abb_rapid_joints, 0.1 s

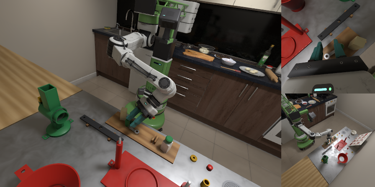R joints -2 90 -99 83 -129 101 115, 854 284 85, 60 -37 -71, -52 -85 0, 38. Torso joints 378. Base. Camera 1241 503 547, -74 -38 -56, -53 83 14
MoveAbsJ [-1.7,90.3,-99.0,82.7,-128.8,101.2,114.9], vmax, fine, tool0;
g_MoveTo 37.7;
Set_torso [378.4];
Set_base [0.0,0.0,0.0];

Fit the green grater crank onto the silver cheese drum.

MoveAbsJ [-7.9,90.1,-100.9,76.5,-126.5,103.0,119.3], vmax, fine, tool0;
Set_torso [384.5];
Set_base [0.0,-0.1,0.0];
